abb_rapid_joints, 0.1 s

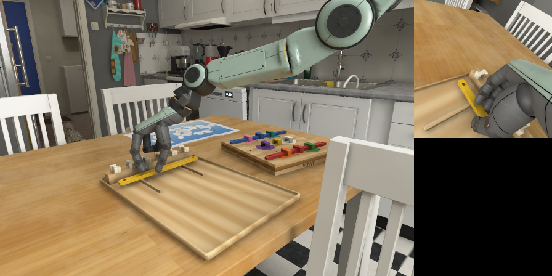R joints 4 33 44 25 -44 -21, 766 39 43, -2 21 -98, 99 14 1, 22, tips 19 36 148, 31 77 150, 8 77 149, -14 48 79. Torso joints 745. Camera 376 633 321, 34 -90 -28, -94 -35 -2
MoveAbsJ [4.4,32.6,44.1,25.1,-43.9,-21.3], vmax, fine, tool0;
g_MoveTo 22.0;
Set_thumb [19.1,35.6,148.5];
Set_index [30.8,76.6,149.8];
Set_middle [8.1,76.9,149.5];
Set_ring [-13.6,48.4,79.4];
Set_torso [744.8];

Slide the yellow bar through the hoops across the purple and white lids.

MoveAbsJ [4.2,31.3,46.2,24.6,-44.7,-20.5], vmax, fine, tool0;
g_MoveTo 21.7;
Set_thumb [19.0,34.8,148.5];
Set_index [30.8,76.1,149.7];
Set_middle [8.1,76.3,150.0];
Set_ring [-13.9,48.3,78.9];
